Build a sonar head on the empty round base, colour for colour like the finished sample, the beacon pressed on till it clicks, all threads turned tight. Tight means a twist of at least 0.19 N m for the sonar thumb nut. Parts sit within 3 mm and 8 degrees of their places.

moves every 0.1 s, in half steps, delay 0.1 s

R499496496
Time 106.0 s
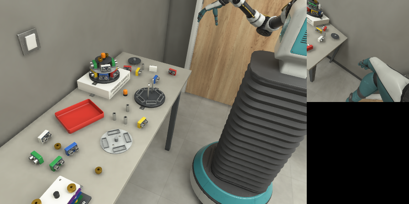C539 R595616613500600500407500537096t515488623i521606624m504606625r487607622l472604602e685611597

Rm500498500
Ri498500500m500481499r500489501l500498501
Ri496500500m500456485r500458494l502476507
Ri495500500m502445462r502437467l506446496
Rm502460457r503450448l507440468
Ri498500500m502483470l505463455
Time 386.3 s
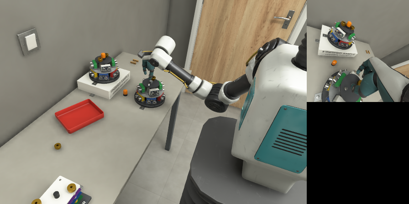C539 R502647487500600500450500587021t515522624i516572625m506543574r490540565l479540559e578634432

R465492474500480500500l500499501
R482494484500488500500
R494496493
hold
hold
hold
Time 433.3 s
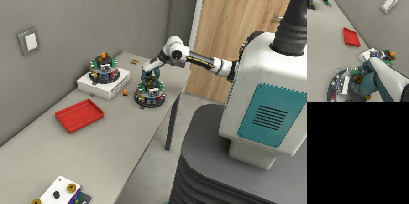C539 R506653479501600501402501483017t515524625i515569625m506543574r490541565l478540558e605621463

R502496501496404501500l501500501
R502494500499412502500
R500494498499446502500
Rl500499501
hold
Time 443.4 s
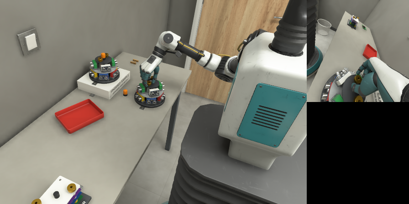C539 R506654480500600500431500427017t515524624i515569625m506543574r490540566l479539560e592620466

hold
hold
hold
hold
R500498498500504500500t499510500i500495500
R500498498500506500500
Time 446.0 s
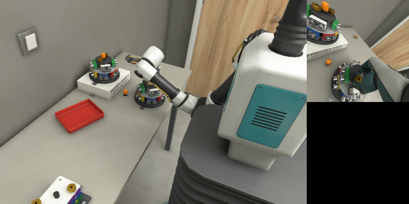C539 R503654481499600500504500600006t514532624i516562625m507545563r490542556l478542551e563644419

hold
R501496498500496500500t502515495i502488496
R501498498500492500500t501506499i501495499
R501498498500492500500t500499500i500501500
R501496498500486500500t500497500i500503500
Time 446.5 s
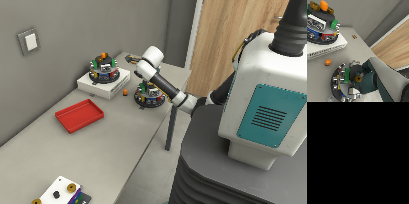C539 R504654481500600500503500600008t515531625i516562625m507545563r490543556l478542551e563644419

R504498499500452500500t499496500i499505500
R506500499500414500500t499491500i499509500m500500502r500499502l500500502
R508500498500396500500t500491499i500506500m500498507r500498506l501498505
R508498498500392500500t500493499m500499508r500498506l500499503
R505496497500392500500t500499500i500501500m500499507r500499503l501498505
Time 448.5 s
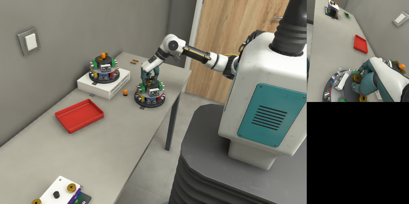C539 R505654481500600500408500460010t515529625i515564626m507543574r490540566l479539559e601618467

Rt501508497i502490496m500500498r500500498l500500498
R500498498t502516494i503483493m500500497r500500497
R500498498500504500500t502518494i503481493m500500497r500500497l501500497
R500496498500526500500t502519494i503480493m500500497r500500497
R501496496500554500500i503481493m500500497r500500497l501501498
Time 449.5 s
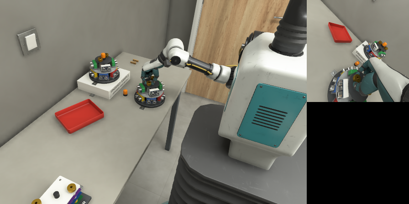C539 R505654481500600499403500524008t512530623i516563625m507543567r490540559l479540554e604626458

R500496498502576500500
R500496498502576500500t509519494m500501498r499501499l500501499
R500496500502574500500
R500496500501576498500
R500496500501572498500t512519494r500501499l500501499
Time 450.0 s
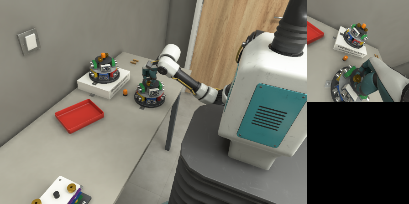C539 R505654480499600499439500579008t509531623i516563625m507544563r490541557l478541552e587643434

R501496498501548498500
Rt516520494i502482494r500502499
R504496499502506500500
Rt517520494
Rt518520493
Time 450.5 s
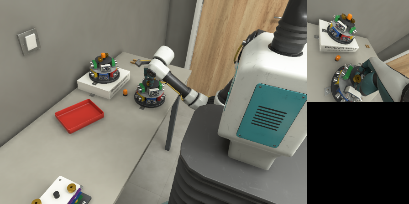C539 R505654481499600500463500593008t507530623i517562625m507544563r490543556l478542551e575645424

Rt510511498i500490497
Rt495501500i500499500
Rt490497500i500502500
Rt492495499i500504500
Rt497493499i500507500m500499502r500499502l500499501
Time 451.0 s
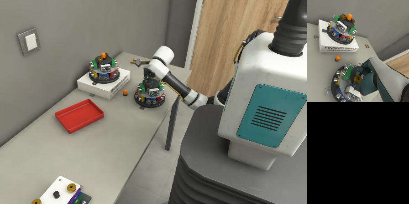C539 R504654480500600500464500593011t510529624i517564625m507544563r490543556l478542551e574645424

Rt503494500i499507500m500499506r500498504l500499502
Rt505496501i498504500r500496505l501498505
Rt505499501m499500506r500498506l501499503
R498494499m499500505r500500504l501498505
R500490498t502501500m499500504r500501503
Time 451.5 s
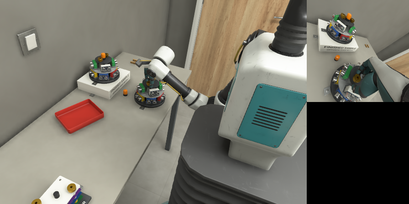C539 R505654481500600500464500593020t513522624i515571625m506543570r490540562l478540555e575645424

R500486498m500500502r500500502
R500478498t501500500m500500502r500500502l500500502
R500472498r500500502
R500470498
R501474498
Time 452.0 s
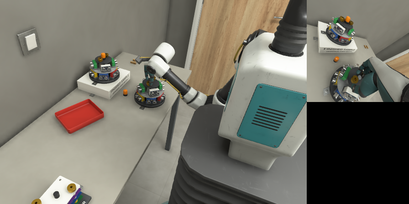C539 R505650481500600500464500593020t515523624i515571625m506543574r490540566l478539559e573645425

R500480498
R500486498
hold
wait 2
Rt500499500i500501500
Rt500493502i501509502m500501509
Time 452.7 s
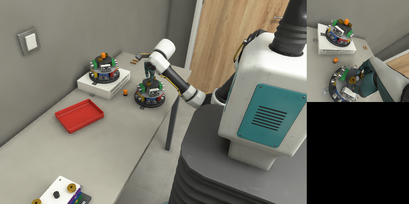C539 R505646481500600500464500593020t515523624i515572625m506543574r490540566l478539560e571644426

Rt500481502i502518502m499510530
Rt500472499i505527499m499538546
Rt501474497i504522497m499553539
Rt501483497i506515497m501549519
Rm501529503
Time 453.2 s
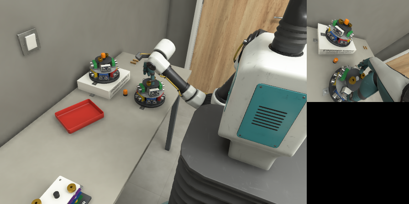C539 R505646481500600500464500593086t515492624i520601625m505586625r490540566l478539560e571644426

Rm501513499
hold
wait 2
Rt500505501i500492501m500494500
Rt500512501i500485501m500488500
Rt500515501i500486500m500488500
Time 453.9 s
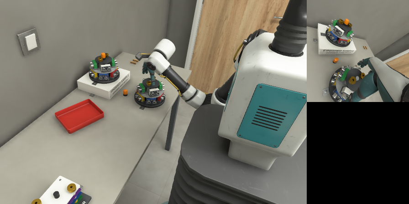C539 R505647481500600500464500593096t515489623i524603625m506605625r490540566l478539560e571644426

Rt500513500i500489500m500488500
Rt499512500i500488500m500488500
Rt499513500i500487500m500488500
Rt500513500i500488500m500488500
Rt500511500i500490500m500488500
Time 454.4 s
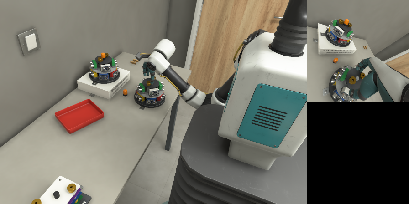C539 R505647481500600500464500593057t515510624i524580625m506584625r490540566l478539560e571644426

Rt500509500i500495500m500489500
Rt500502500i500497500m500495500
Rt500503500m500497500
Rt500502499i500497499m500498499
Rt501511498i500494499m500494498r500500498l501500498
Rt500504500i500498500m500498500r500500499l501500500
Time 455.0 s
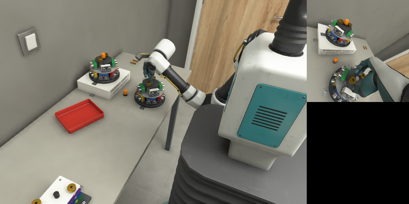C539 R505647481500600500464500593032t515523624i524570625m506570625r490540566l478539560e571644426

Rt501508499i500497500m500496500r500500498l500500498
Rt500495501i500503501m501503501r500500501l500500501
R500498498500498500500
R502498500500490500500
R503498505500480500500
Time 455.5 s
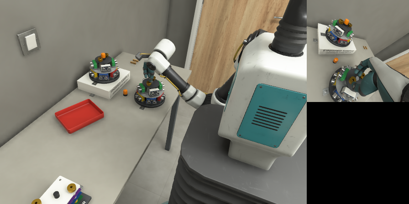C539 R505647481500600500463500593027t515526624i524569625m507569625r490540565l479539559e571644426

R507498511500466500500
R508498517500456500500
R511498518500446500500
R511498520500440500500
R511500520500434500500
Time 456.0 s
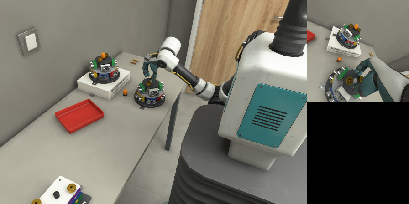C539 R506647484500600500436500577031t515524624i524569626m507570625r490540566l479539559e586640441

R511500520499432502500
R511500518499434502500
R511500518498438500500
R507502519500446500500
R504502517500454502500
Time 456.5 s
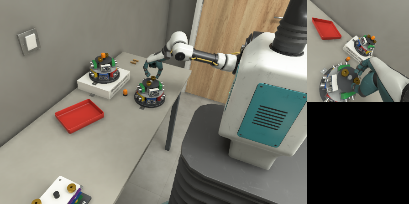C539 R510648491501600500403501524031t515524624i524569626m507570625r490540566l479539559e612606471

R503504512499466502500
R502506508499476502500
R500508502
R500512500
R500514498501500498500
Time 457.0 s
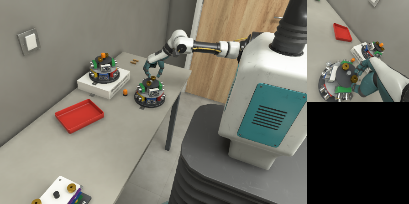C539 R511650493499600500400499501031t515524624i524569626m507570625r490540566l479539559e613600474

R500512498
R499510496500500500500
R500508498
R500504498
hold
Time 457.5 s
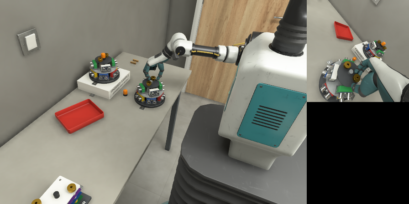C539 R511654493500600500400500501031t515524624i524569626m507570625r490540566l479539559e612606472

hold
Rt500512500i500488500m500488500
hold
Rt500504500i500496500m499497500
Rt501511496i499495497m499497497r500500499l500500499
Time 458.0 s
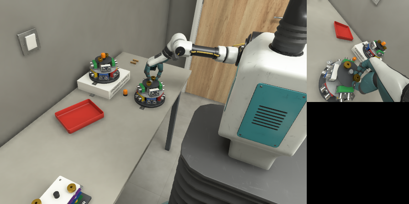C539 R511654493500600500400500501018t515530625i524563627m507563626r490540566l479539559e612606472

Rt503526489i497488494m499490494r500500497l500500497
R500498498t505538481i497481492m499483491l501500497
R498496499500506500500i497480492r500500497
R498496499500520500500t505537481i496478491m499482491r500500497l501501498
R498496499500530500500l500500498
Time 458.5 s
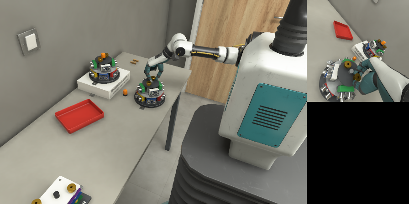C539 R511654493500600499400500504014t514533623i525562625m505563624r490540562l479539556e612606472

R498496499502534500500r500500497l500500498
R498496500502534500500t509536481m501481491l500500498
R499496502502534500500r500501497l500501498
R499496502500534500500
R498496500500534500500t512537481i498480492r500501498l500501498
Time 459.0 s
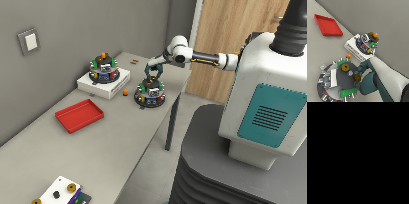C539 R511654493500600500405500532015t509533623i522562625m507563625r490541558l479540553e612613467

R498496500502534500500
R500496500502534500500t515538481r499501499l500501499
R500496500502534500500
R500496500501534498500t518538481i497483493m498480490r500501499
R500496500500534498500
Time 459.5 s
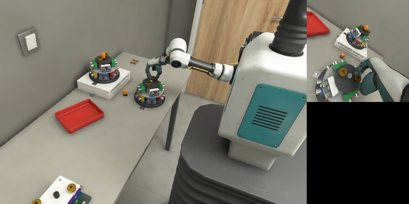C539 R510654492499600500418500557013t506533623i523560625m508564625r490542557l478541551e607624459

R500496500500534500500t520538480m497479490r500501499
R500496500500536500500
R500496500501536498500t522538480
R500496498501534498500i497481492m501482491
R497496497500534500500t520538479i496480491m502486493
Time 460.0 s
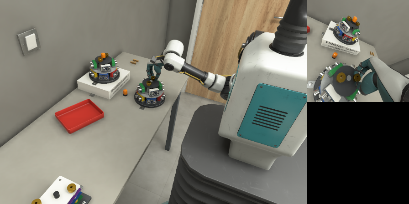C539 R511654493500600500439500579012t510533623i524562625m504559624r490543556l478541551e598634449

R495496497500526500500
R495496495500514500500
Rt519538479i496477490
hold
hold
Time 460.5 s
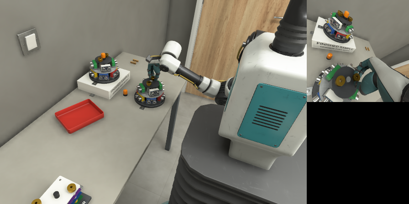C539 R511654493500600500451500587012t511534623i525562625m506560624r490543556l478541551e591638444

Rt515529487i495482493m499489495
Rt505510497i497494498m499496498
Rt499499500i499501500m500501500
Rt500497500i500503500m501503500
Rt501496500i500505500m501504500
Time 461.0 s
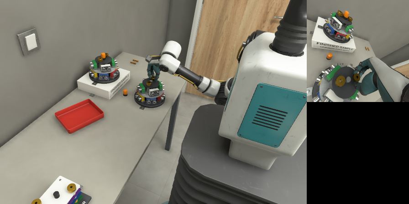C539 R511654493500600500451500587016t509531623i526563625m506561624r490543556l478541551e591638444

Rt504491500i500509500m501510500r500500503l500499502
Rt505491501i499505500m500510501r500499504l501498505
Rt504496501i498502500r500498507l500499504
R500496498500494500500m500500501r500499504
R500496500500462500500r500501503l500500502
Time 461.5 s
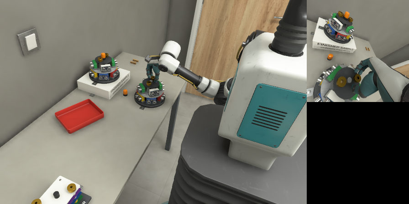C539 R510654493500600500451500587034t515522624i524570625m506573625r490541562l478540555e590639443

R502498500500426500500t500501500r500500502
R504498499500406500500r500500502
R503496495500402500500l500500502
R501496496498408500500r500499501
R497496497499416502500r500499501
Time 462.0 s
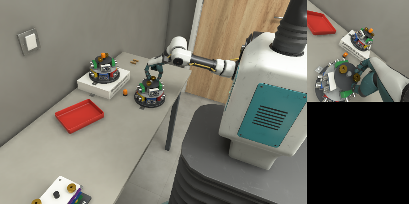C539 R511654493501600501407501536032t515523624i524570625m507570626r490541565l478540558e609619463

R495496497499438502500r500499501l501500501
R497496497499470502500
Rl501499501
R500496498500498500500
R500498498
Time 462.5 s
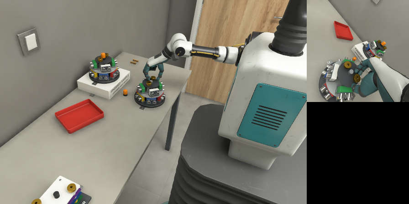C539 R511654493500600500400500501032t515523624i524570625m507570626r490540566l479539560e612606472

hold
hold
Rt500501500i500499500m500498500
Rt500512500i500488500m500487500
hold
Rt500506500i500494500m500498499
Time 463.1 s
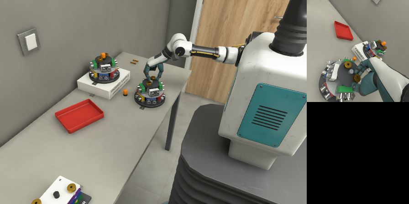C539 R511654493500600500400500501020t515529625i524564626m507564626r490540566l479539560e612606472

Rt501512496i499497498m499494496r500500499l500500499
Rt503527489i498489495m499487493r500500497l500500497
Rt504533484i497485493m499483491l501500497
R500496498500508500500t503526489i498488495m499486493r500500497
R498496499500520500500t502527489i498486495m499484493r500500497l501501497
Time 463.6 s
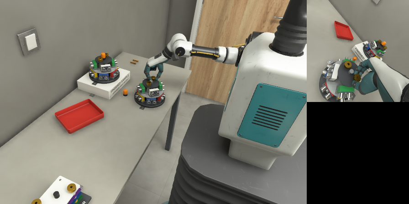C539 R511654493500600500400500502015t516532624i524562625m506563625r490540563l479539557e612606472

R498496499500530500500
R500496498500532500500t503529487m500483493r500500497l500500498
R500496498502532500500t505533485i497486495m499481492r500500497l500500498
R498496499502534500500t507536483i496484494m498478490l500500498
R498496500500534500500t508538481i496483493m498477489r500501498l500501498
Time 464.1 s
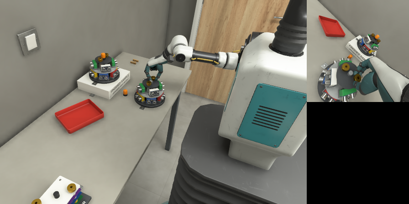C539 R511654492500600500404500527014t512532624i524559624m505564626r491540559l479540553e612611468

R498496500500532500500t510538481m502480490
R498496500502532500500i496482492m506483491l500501499
R498496500502534500500r499501499l500501499
R498496500500534500500
R499496494500532498500
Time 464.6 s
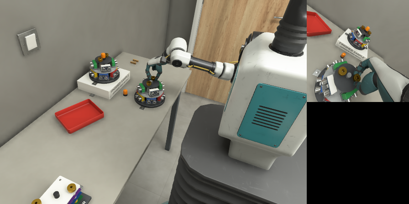C539 R511654494500600501416499554014t511532624i524562625m510561625r490541557l478541551e608622461

R498496490500532498500t510536482i497481492m494482491r500502499
R496496491500532500500
R496496493500532500500t514534484i498482493m496482491
R499496496500532500500
R499496496500532500500t517535483m499481490
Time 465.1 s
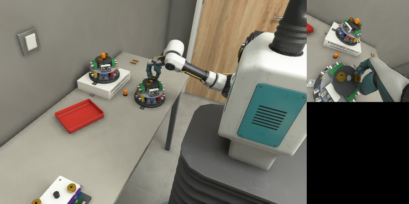C539 R510654493500600500435500576013t507533623i524561625m508562625r490543556l478541551e599633451

R497496495500532500500
R496496493500526498500t518534483
Rt520533484i496485494
Rt521532485
Rt522532485
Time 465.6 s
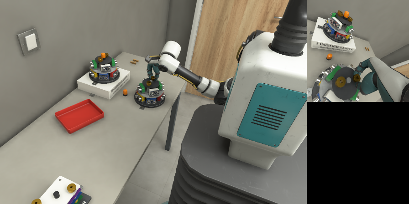C539 R510654493500600501451500587012t506534623i524559625m511562625r490543556l478541551e590639443

Rt523532485
Rt516523491i497490496m495485493
Rt505507499i499497499m498496499
Rt500499500i500501500m501501500
Rt501497500i500503500m502503500
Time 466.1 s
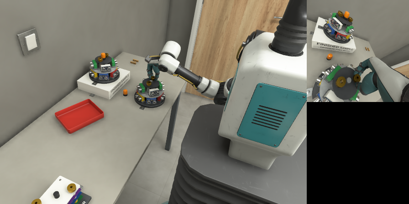C539 R510654493500600501451500587014t505533623i524560625m509563626r490543556l478541551e590639443

Rt502494500i500505500m502504499
Rt506490501i500510500m499508499r500499502l501498503
Rt508492501i500508500m498507499r500498506l500498505
Rt506496501i500504500m498503500r500499504
R500496498500492500500t504500500m497499500r500497504
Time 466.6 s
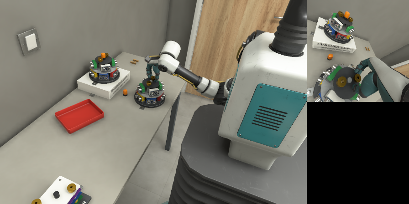C539 R510654493500600500451500587034t512523624i524571625m509572625r490541560l478539555e590639443

R500496500500462500500t502501500r500498503l501500502
R502498500500430500500r500499503
R504498499500414500500r500500502l501500502
R503496497499412502500r500500502l500500502
R501496496499410502500t500502500i499500500r500501502l500500502
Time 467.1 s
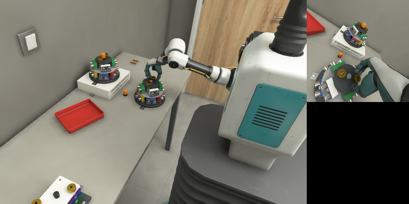C539 R511654493501600501416500554032t515523624i524570625m507571625r490539564l479539558e604628456

R499496496498420500500t501509498i499497499m500496499r500501500l500501500
R497494497500452502500t501500500i500501500m499500500r500501501l500500501
R498496499500482502500t500505499i500498500m500497499r500500499l500500499
Rt499495501i500501501m500501501r500500501l500499501
Rm500501501
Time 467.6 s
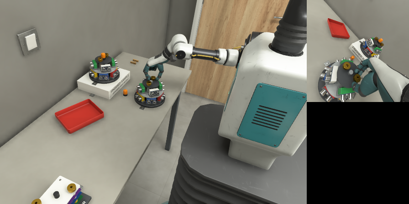C539 R511654493500600500401500512026t515528623i524569625m506568624r490540565l478539559e613608470

Rt500497501m500501501
Rt500510500i500488500m500488500
Rt500511500i500488500m500488500
Rt500506500i500494500m500495500
Rt501511496i499498498m499496496r500500499l501501499
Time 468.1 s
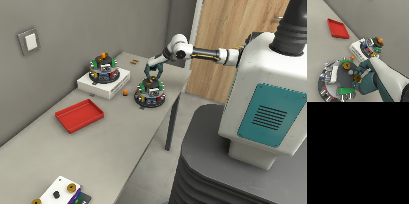C539 R511654493499600500401499512018t515530625i524562626m507563627r490540566l478539560e613608470

Rt503526489i498491495m499489493r500500497l501500497
Rt504533485i498486494m499485492l501500497
R498496499500508500500t503524490i498489496m500487494r500500497l501500497
R498496499500520500500t502525490i498487496m500485494r500500497l501500497
R497496497500528500500r500500497
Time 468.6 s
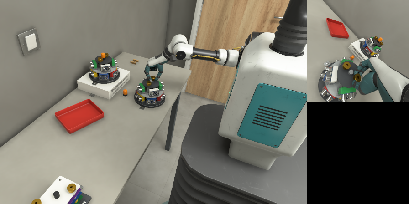C539 R511654493500600500401500516015t516533623i524562625m506564625r490540563l479539556e613608470

R497496497500532500500t503528488m499484493r500500497l500500498
R498496499500534500500t504526489i498489496r500500497l500500498
R498496499500534500500t506528489i498489496
R498496499502534500500t508531486i497487495m498481491r499501498l500501498
R498496500502532500500t510535483i497486494m498479490
